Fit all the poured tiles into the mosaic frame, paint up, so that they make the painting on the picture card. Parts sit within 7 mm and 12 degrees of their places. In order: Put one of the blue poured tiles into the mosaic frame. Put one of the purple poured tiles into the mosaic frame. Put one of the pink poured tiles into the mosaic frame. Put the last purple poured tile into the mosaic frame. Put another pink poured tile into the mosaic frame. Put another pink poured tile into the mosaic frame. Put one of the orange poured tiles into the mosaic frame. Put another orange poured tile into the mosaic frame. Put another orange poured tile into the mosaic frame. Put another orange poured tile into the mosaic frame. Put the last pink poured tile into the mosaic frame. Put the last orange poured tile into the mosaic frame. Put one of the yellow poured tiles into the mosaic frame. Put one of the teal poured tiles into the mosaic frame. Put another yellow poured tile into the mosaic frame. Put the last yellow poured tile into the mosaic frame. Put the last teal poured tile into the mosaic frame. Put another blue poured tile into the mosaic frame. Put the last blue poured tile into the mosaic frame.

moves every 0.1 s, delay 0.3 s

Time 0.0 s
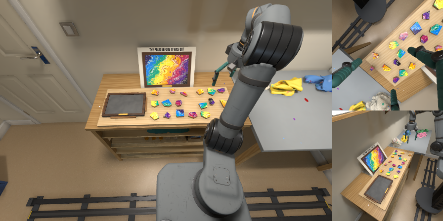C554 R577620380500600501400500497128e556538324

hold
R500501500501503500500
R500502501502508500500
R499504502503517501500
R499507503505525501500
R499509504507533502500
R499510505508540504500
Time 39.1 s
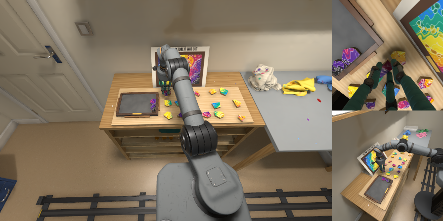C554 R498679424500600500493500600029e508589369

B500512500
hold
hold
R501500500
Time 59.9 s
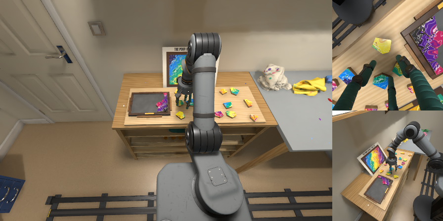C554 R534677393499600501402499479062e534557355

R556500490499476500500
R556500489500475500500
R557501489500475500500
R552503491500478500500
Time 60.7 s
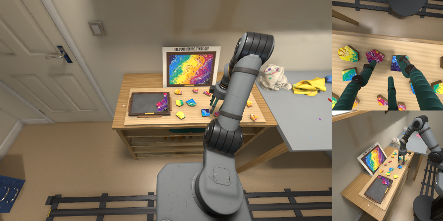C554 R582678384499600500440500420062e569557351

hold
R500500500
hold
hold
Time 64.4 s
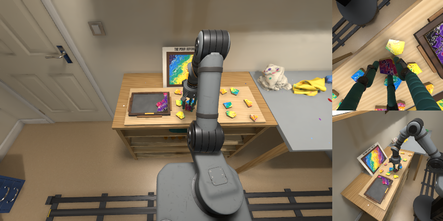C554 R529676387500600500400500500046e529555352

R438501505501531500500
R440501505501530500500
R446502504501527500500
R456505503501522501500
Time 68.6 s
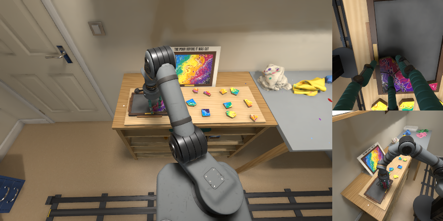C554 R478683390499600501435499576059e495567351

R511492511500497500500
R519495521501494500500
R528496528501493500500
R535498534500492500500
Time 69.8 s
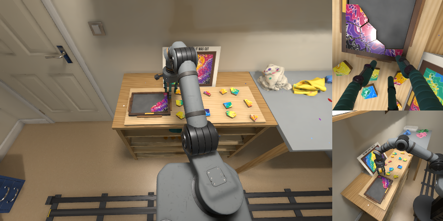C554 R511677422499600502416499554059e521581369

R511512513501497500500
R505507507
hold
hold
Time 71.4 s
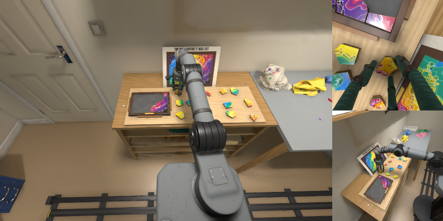C554 R522689434499600503411498545059e528601375

hold
hold
hold
hold
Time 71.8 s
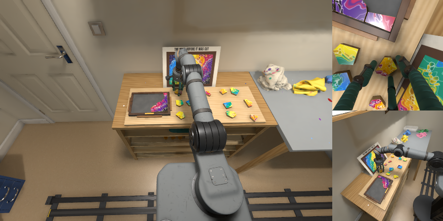C554 R522689434499600503411498545050e528601375

hold
R500498500500500500493
R500489500500500500504
R499480499
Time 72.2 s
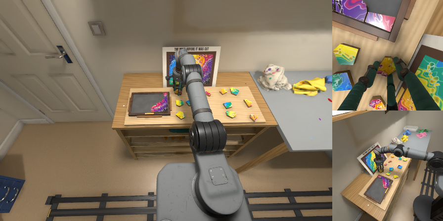C554 R522689434499600503411498545044e528601375

R494477496500502500500
R487479491499504500500
R476482486499507500500
R467487481499511499500
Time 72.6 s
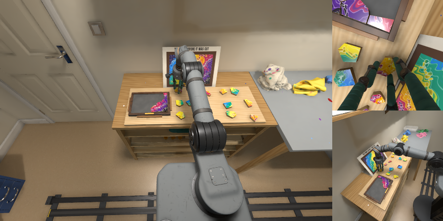C554 R521682434499600504411497546044e527594374

R458493475499514499500
R452498472499516500500
R450500471499516500500
R451500471498516500500
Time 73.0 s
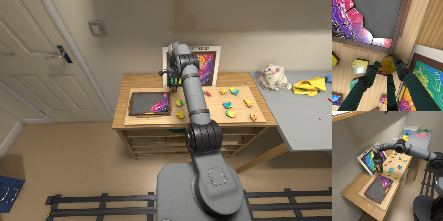C554 R507676425500600503420498559044e517583369

R456502474498514500500
R463505478499512500500
R474507485500509500500
R484508491499505500500
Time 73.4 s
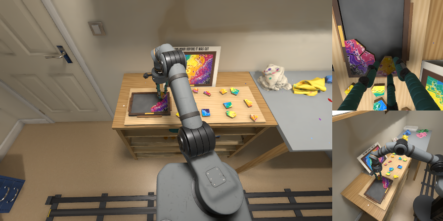C554 R485677413500600501436500577044e503577362

R493506496499502501500
R498502499500501501500
hold
R500499500
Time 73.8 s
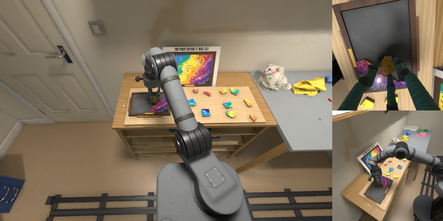C554 R477680408500600500444500583044e497578360

hold
hold
R499502500501500499500
R498503499503499499500
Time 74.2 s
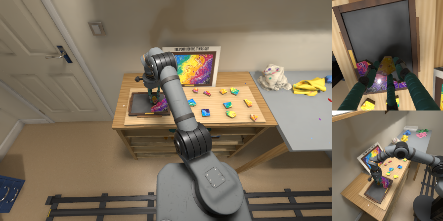C554 R477679408500600500444500583044e497578360

R498505499
R499505500501500500500
R500505501
R500505500
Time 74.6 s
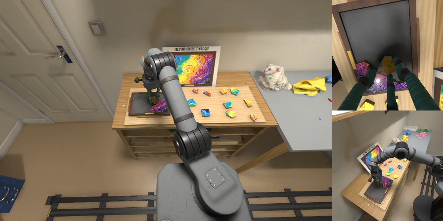C554 R477681408501600503443498582044e496577359

R500505500
R500506500
R500505500
R500503500
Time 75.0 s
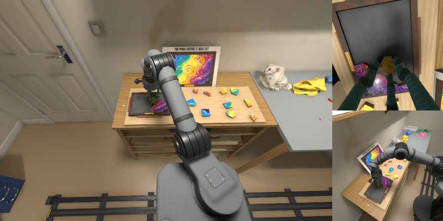C554 R476683408501600503443498582044e495579359

R500502500
R500502500
hold
hold
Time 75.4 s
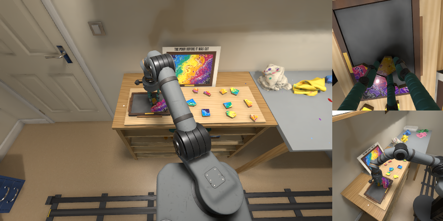C554 R476685408501600503443498582044e495580360

hold
R500500500500500500517
hold
hold
hold
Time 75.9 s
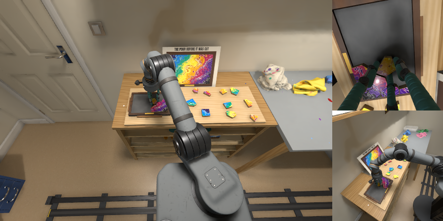C554 R476685408501600503443498582045e495580360

hold
hold
R500498500
R500492500
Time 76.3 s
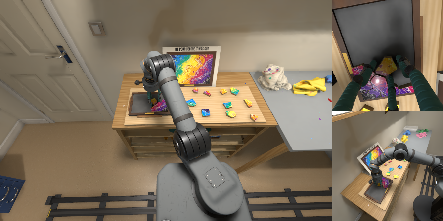C554 R476685408501600503443498582061e495580360

R501486500
R507484502500502500500
R516486504500505500500
R529490509500508500500
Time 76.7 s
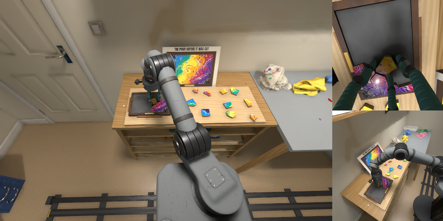C554 R477682408500600503443498582061e496578359

R540492513500512500500
R551496516500515501500
R558499518500517501500e534504512
R561500520500517500500
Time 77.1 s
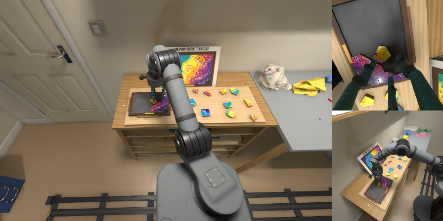C554 R488677412501600504454497589061e503574360

R559500520500517500500
R560500520500518500500
R561500519500518501500
R561501520501518501500
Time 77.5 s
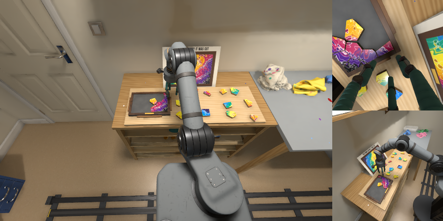C554 R518676422501600503482497598061e519577366

R559502520501517500500
R552504517501515500500
R544507515501513500500
R532511511500509500500
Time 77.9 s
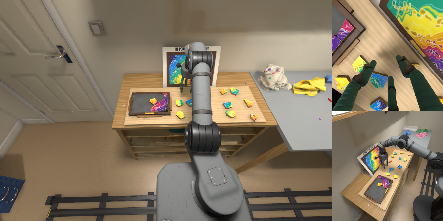C554 R541677429500600503506497600061e537585371

R520513507500505500500
R509509504501503500500
hold
hold
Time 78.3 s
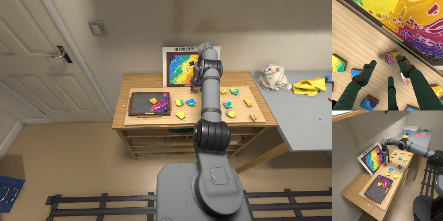C554 R556681434500600502521498598061e548597374

hold
hold
B500496500
B500486500
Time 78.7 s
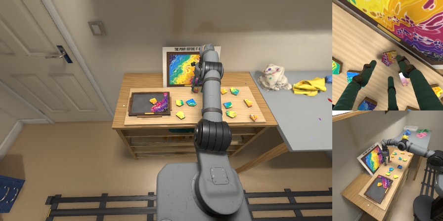C554 R557682434500600503522497598061e549597374

B500473500
B500460500
B500449500
B500443501
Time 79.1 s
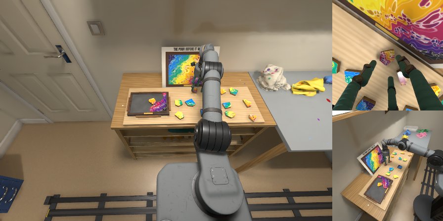C554 R557681434501600503522496598061e547597374

B500441501
B499443500
B499449500
B500458501
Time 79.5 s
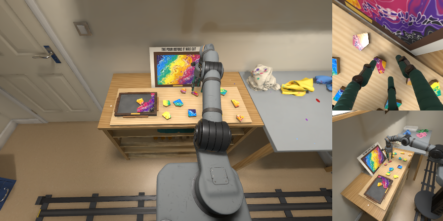C554 R557682434500600503522497598061e549597374

B500470501
B500483500
hold
hold
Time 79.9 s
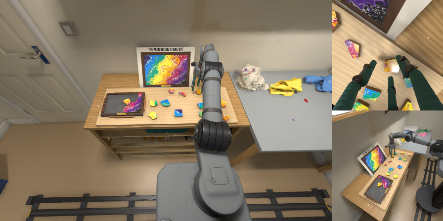C554 R557682434500600503522497598061e548597374

hold
hold
hold
hold
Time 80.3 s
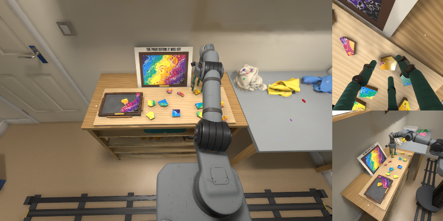C554 R557682434500600503522497598061e549597374

hold
hold
R501505500
R501510499
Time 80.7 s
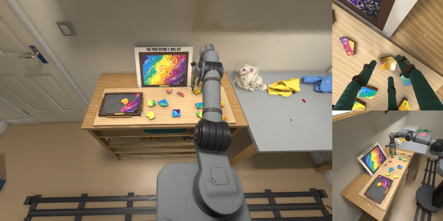C554 R557682434500600503522497598061e549597374

R501513500
R500513500
R500511500
R500507500
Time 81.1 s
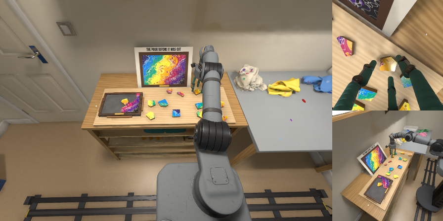C554 R557685434500600503522497598061e549599375

R500504500
hold
hold
hold
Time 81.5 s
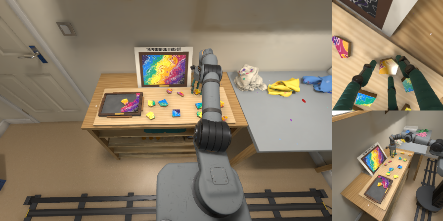C554 R557689434500600503522497598061e549601375

hold
hold
R499500500
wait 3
R500500500500500500479
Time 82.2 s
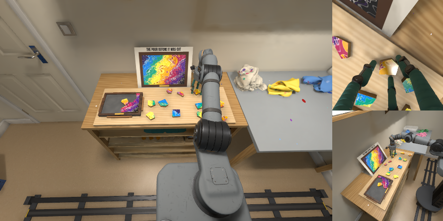C554 R557689434500600503522497598061e549601375

hold
hold
hold
hold
hold
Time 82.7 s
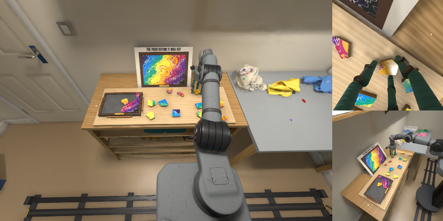C554 R557689434500600503522497598047e549601375

R500494500500500500493
R500484500500500500504
R497478498500498500500
R490478496499495500500
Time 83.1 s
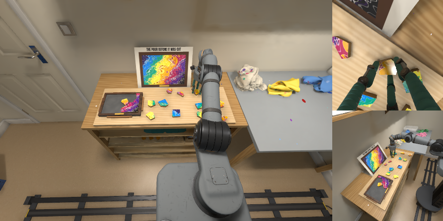C554 R557688434500600504522496598046e549600375

R480481492499490499500
R468485488499483499500
R457490485499477499500
R449495482499473499500
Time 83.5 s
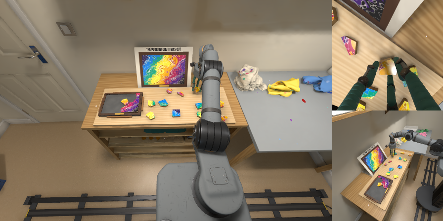C554 R553679433500600504513496599046e545591373

R445499480499471499500
R444500480498470500500
R444500480498470500500
R444500480499470500500
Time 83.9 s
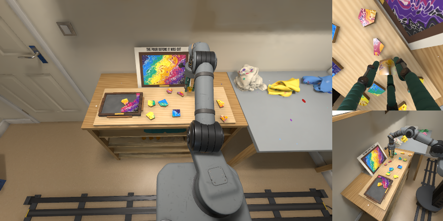C554 R534676426501600503479497598046e530579369

R444500480499470500500
R444499480499470500500
R444500481499470500500
R444500481499471500500
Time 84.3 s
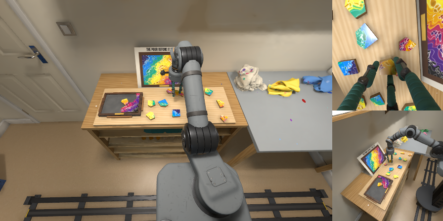C554 R506676416500600502433499574046e515574364

R444500480499471500500
R444500481499470500500
R448502482499472500500
R455504484499476501500
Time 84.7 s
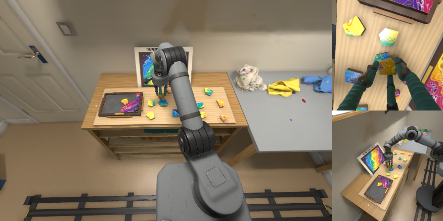C554 R484676408500600501409500541046e500573359

R465506488499481501500
R477508493500487501500
R487507495500493501500
R494503498
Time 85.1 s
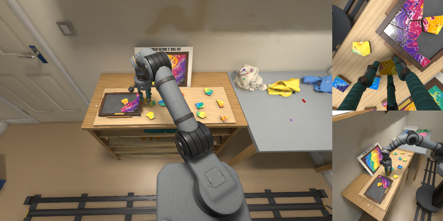C554 R462677401501600500400501502046e488577355

hold
hold
hold
hold
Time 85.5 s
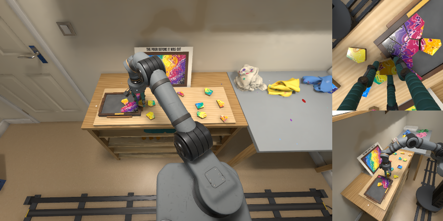C554 R457680399500600500400500492046e486579354

B500501500
B500509500
B500523500
R498501500 B501538500
B501549500
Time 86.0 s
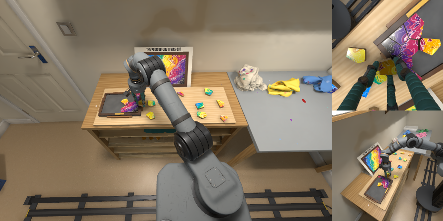C554 R457679399499600500400499493046e485579354

B500554501
B500553501
B500546500
B501535500
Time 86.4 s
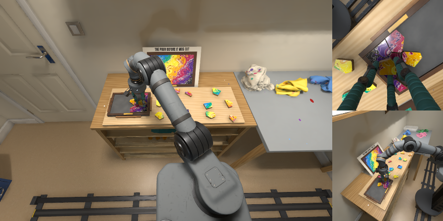C554 R457680399500600500400500493046e486579354

B501521500
hold
hold
hold
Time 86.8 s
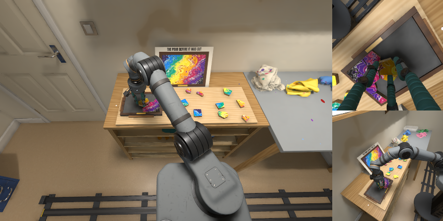C554 R458680399501600500400501493046e487579354

hold
hold
hold
hold
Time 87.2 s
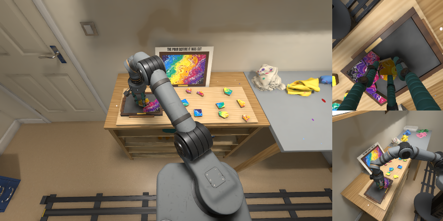C554 R457680399500600500400500493046e486579355

hold
hold
hold
R499501499500503501500
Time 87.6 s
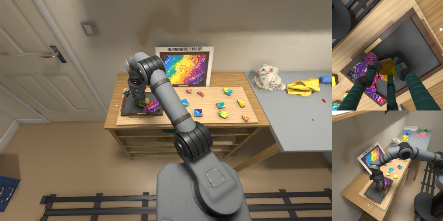C554 R457680399500600500400500493046e486579354

R499503497501507502500
R499504498501506502500
R499505499501503501500
R500505500500501500500
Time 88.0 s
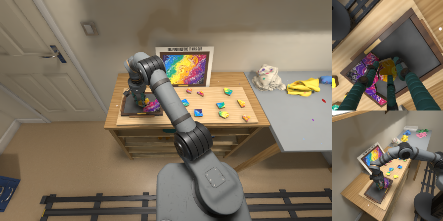C554 R457681398498600501400498499046e486578354

R500504500
R500502500
R501502500
hold
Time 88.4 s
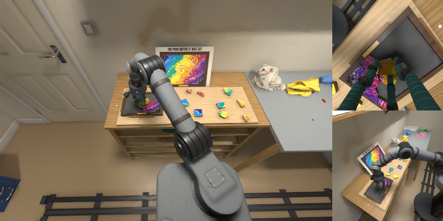C554 R457682398498600501400498501046e486579354

R500501501
R500501501
hold
hold
